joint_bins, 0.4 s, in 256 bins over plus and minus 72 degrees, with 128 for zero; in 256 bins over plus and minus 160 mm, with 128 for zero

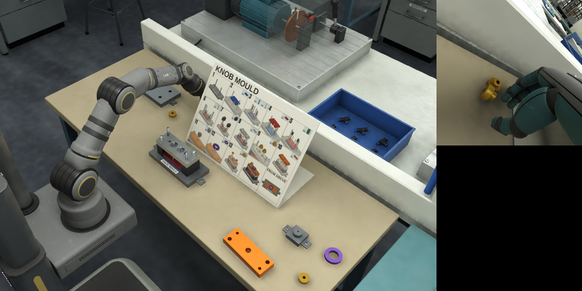R joints -10 44 2 72 -38 40 63, 650 60 30, 0 0 -100, 89 -46 0, 24, tips 12 21 104, 18 58 105, 4 57 105. Torso joints 487. Base. Camera -245 -883 1151, 49 50 -71, 71 -70 0

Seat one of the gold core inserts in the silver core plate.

127 131 127 126 128 127 129 76 128 128 128 128 128 128 128 128 128 128 128 128 128
